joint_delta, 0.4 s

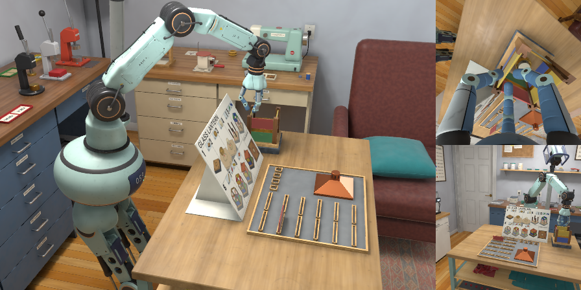R joints -37 36 79 -3 64 36, 449 343 1026, -6 -2 -100, 100 4 -6, 20, tips 0 -18 147, 16 9 146, -15 9 146. Torso joints 306. Base. Camera 732 -1347 1780, -22 85 -48, 97 24 0

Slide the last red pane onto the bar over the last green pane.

R546468520502510453501t500500500i500500500m499500500 B500500500
